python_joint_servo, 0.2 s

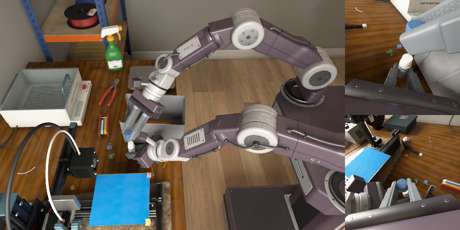R joints 2 54 74 -116 -33 86, 669 -78 135, 53 47 -71, 67 -75 0, 26. L joints -19 73 66 118 14 -130, 671 -77 23, 62 -43 -66, -57 -82 0, 23. Torso joints 604. Camera 548 478 849, -3 -66 -75, -100 4 1
right.servo_j([0.029, 0.947, 1.292, -2.022, -0.573, 1.507])
right.gripper.move(0.026)
left.servo_j([-0.328, 1.268, 1.156, 2.061, 0.237, -2.266])
left.gripper.move(0.023)
torso.move(0.604)

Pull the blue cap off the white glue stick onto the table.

right.servo_j([0.029, 0.947, 1.290, -2.024, -0.574, 1.508])
right.gripper.move(0.014)
left.servo_j([-0.328, 1.269, 1.157, 2.063, 0.237, -2.269])
left.gripper.move(0.044)
